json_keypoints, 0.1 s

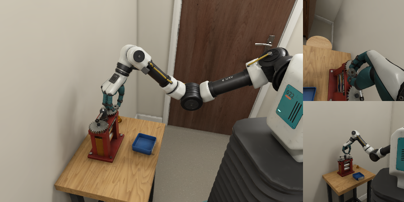R 599 -290 276, 1 0 -100, 77 63 1, 20, tips 14 29 124, 24 65 125, 6 63 125, -10 43 56, -22 42 51. Base. Camera 580 413 789, -15 -81 -57, -99 16 4
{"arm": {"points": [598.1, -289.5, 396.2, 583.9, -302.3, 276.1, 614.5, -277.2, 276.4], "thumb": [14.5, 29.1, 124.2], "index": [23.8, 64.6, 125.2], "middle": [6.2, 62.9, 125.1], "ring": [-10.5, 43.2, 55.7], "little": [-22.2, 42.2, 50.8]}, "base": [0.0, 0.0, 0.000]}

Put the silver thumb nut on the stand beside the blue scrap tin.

{"arm": {"points": [562.4, -258.3, 371.0, 552.2, -265.3, 251.0, 572.2, -250.9, 251.0], "thumb": [16.3, 49.0, 118.2], "index": [22.2, 55.3, 122.3], "middle": [5.7, 53.9, 121.5], "ring": [-10.7, 43.5, 55.5], "little": [-21.6, 41.8, 50.8]}, "base": [0.0, -0.1, 0.000]}
